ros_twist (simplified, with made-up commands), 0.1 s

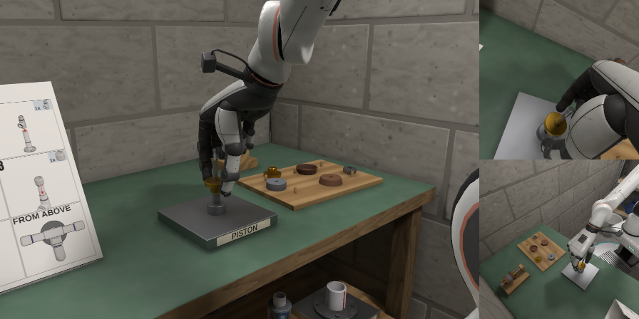R 604 78 847, -2 14 -99, 99 14 0, 34, tips 21 29 176, 21 104 178, 9 63 99, -14 58 87, -31 56 80. Base. Camera -91 281 1095, 90 -32 -28, -34 -94 -1

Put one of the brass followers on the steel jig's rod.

twist: {linear: {x: 0.000, y: -0.003, z: 0.163}, angular: {x: 0.00, y: 0.00, z: 0.00}}
gripper: {position: 0.034}
thumb: {thumb_x: 0.000, thumb_y: 0.000, thumb_z: 0.000}
index: {index_x: 0.000, index_y: 0.000, index_z: 0.000}
middle: {middle_x: 0.000, middle_y: 0.000, middle_z: 0.000}
ring: {ring_x: 0.002, ring_y: 0.001, ring_z: 0.023}
little: {little_x: 0.000, little_y: 0.000, little_z: 0.000}
cmd_vel: {linear: {x: 0.000, y: 0.000}, angular: {z: 0.00}}
